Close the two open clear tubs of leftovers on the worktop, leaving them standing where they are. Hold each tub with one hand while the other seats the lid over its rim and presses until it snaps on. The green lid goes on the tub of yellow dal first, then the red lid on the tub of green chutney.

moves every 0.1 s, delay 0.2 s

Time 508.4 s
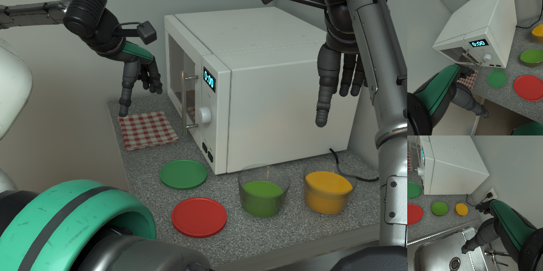C531 R549565383500600500545500590096t515488623i521606624m504606625r487607622l472604602e533558288 L469585429501600500457500410096t515512623i521394624m504394625r487393622l472396602e378554434

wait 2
R501500499
R504501497501501501500
R506502495502503501500e499504495
R508503494502504502500e498504493
R510504492502504502500e499507493
R511505492503504503500e500511492
R512507492503504503500e500512492
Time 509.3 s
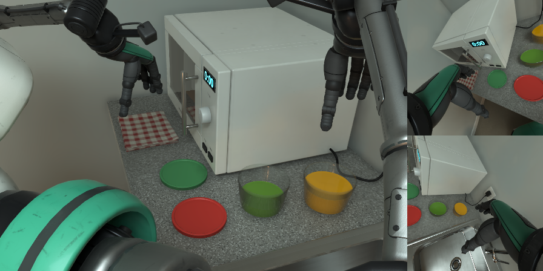C531 R551566382498600502548499588096t515488623i521606624m504606625r487607622l472604602e533560286 L469586429501600500457500410096t515512623i521394624m504394625r487393622l472396602e378554434

R512508493503504503500e501514493
R511510494504504504500e502516495
R510511496504504504500e501514495
R509511498503503504500e502515497
R507511500503502504500e504516500
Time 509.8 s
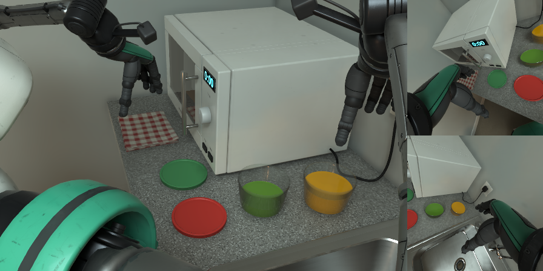C531 R557570378492599509554497584096t515488623i521606624m504606625r487607622l472604602e534567282 L469586429501600500457500410096t515512623i521394624m504394625r487393622l472396602e378554434

R505512504503501504500e505517502
R503511507503501504500e505514504
R501511508503501504500e505514505
R499509510503500503500e505513505
R497507511502499502500e505510506
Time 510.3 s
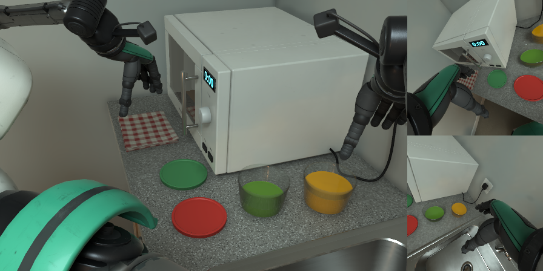C531 R561576379484597516558496581096t515488623i521606624m504606625r487607622l472604602e536576282 L469586429501600500457500410096t515512623i521394624m504394625r487393622l472396602e378554434

R497506511501499501500e505507507
R496506511501498501500e506506508
R496504511e504504507
R496502510501499500500e503502506
R496502508e503502505
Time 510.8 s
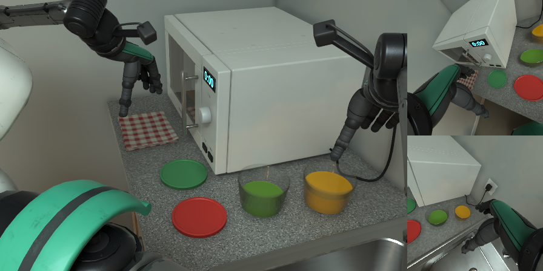C531 R559580385480596519557495582096t515488623i521606624m504606625r487607622l472604602e538581286 L469586429501600500457500410096t515512623i521394624m504394625r487393622l472396602e378554434

R497501506e502501504
R498500505500499500500e502500503
Re501500501
R499500501
hold
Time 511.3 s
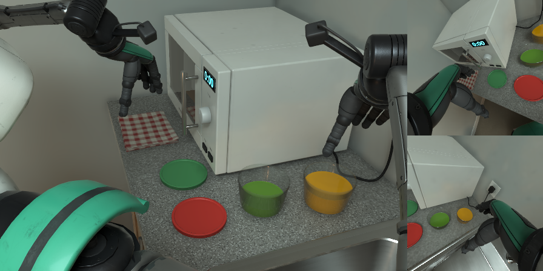C531 R558581390480596519555495583096t515488623i521606624m504606625r487607622l472604602e540581289 L469585429501600500457500410096t515512623i521394624m504394625r487393622l472396602e378554434

hold
hold
R500503500 L500502500e502508503
R501509500e500507499 L500509501e507523508
R501517501e499513499 L501517501e510536512
R501523502e498515497 L501523502499500500500e511540512
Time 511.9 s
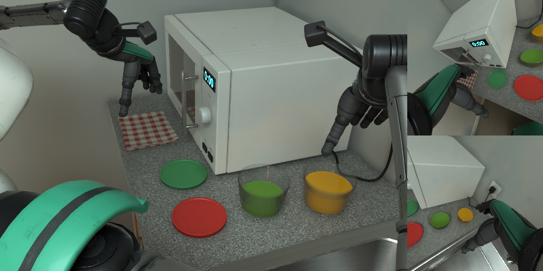C531 R557582390480596519555495583096t515488623i521606624m504606625r487607622l472604602e540582289 L469586429501600500457500410096t515512623i521394624m504394625r487393622l472396602e379555435

R500524502e497515497 L500524501e510537511
R500519501500500500500e498514498 L500519501e509533509
R500519500e499516500 L500518500e509531508
R500518499e499517499 L500519500e510531508
R500518500e498515499 L500518500e509529508
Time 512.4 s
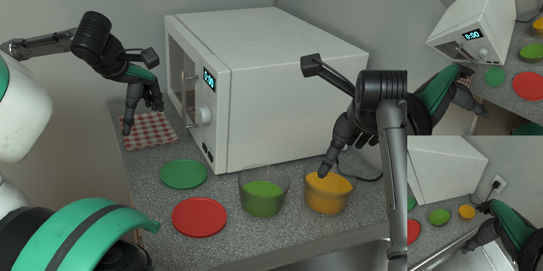C531 R558594391480596519555495583096t515488623i521606624m504606625r487607622l472604602e539589288 L470597430501600499457499410096t515512623i521394624m504394625r487393622l472396602e384575441

R500519500e498515499 L500519500e510531508
R499519500e498516500 L499518500e510531508
R500518499e497516499 L500518500e510529508
R500520499e497517499 L500520499e509527508
R499519499e496516499 L499519499e506522507
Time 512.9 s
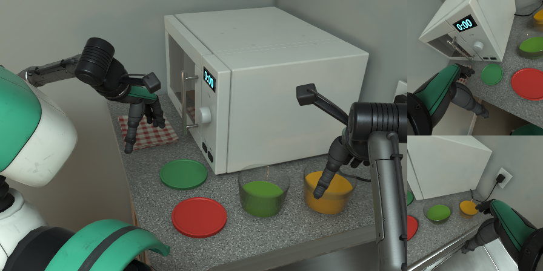C531 R558604391480596519555495583096t515488623i521606624m504606625r487607622l472604602e538598287 L470608430501600499457499410096t515512623i521394624m504394625r487393622l472396602e389592445

R499516499e496515499 L499517499e504516506
R499512498e497516501 L499513498e503512505
R499505498e497512501 L499505498501500500500e503506503
R499500498501500500500 L499499498
hold
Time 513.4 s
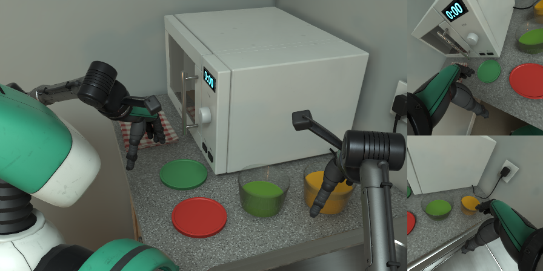C531 R558614390480596519555495583096t515488623i521606624m504606625r487607622l472604602e536607287 L470618430501600499457499410096t515512623i521394624m504394625r487393622l472396602e392603449

hold
hold
L500502501
Lt500501500i500499500
Lt500506498i500493497m500496498r500499499
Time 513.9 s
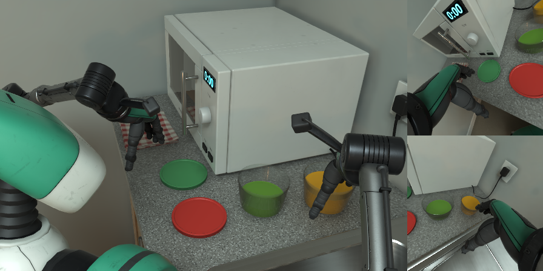C531 R557614390480596520555494583096t515488623i521606624m504606625r487607622l472604602e535608286 L469617429501600500457500410096t515512623i521394624m504394625r487393622l472396602e392603449

Lt500514493i500484491m500489494r500492496l500496497
Lt502520487i500479485m500481487r500488493l499489492
Lt502518486i500483487m500481486r500481487l499485488
Lt499510491i500490490r500487490l498485486
Lt499504496i500495495m500494495
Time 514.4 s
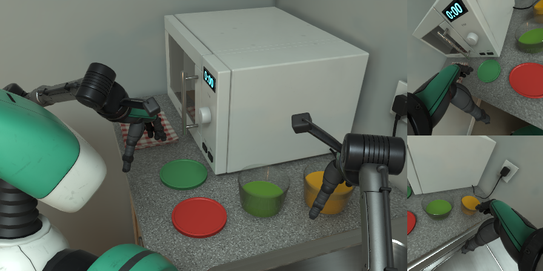C531 R557614390480596520555494583096t515488623i521606624m504606625r487607622l472604602e535608286 L469618429501600500457500410096t516525617i521381618m504383619r487386618l472393600e392604449

Lt499501498i500497497m500498498r500494495
Lm500499499
R498502499501501501500 L501503501500499500500t499495504i500506504m500505504r500503502l500499499
R494506498504502504500 L503509503500497500500t499495504i500504503m500502501r500505504e497495499
R490509497506504508500 L505516504501495501500t500499500i500501501m500501501r500502501e495490498
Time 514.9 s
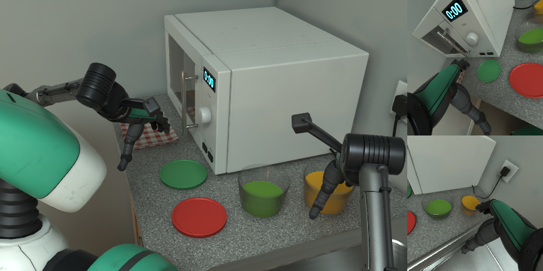C531 R557614390480596520555494583096t515488623i521606624m504606625r487607622l472604602e535608286 L469618429501600500457500410096t516536607i521370607m504370609r487370606l471380589e392604449

R487512496508505510500 L507519503501493501500t500498502i500500501m500501500r500502501e501489496
R485515495510506511500 L511521504501492500500t500493505i500504503m500503502r500501501e505489495
R485518494511506512500 L514522508500491501500t500501499i500502501m500501501r500501501e506486494
R490521492511506513500 L517518514500491501500t500500501i500502501r500500501e509482491
R499528488510507512500 L519512518501491501500t500493504i500505503m500502501e510479489
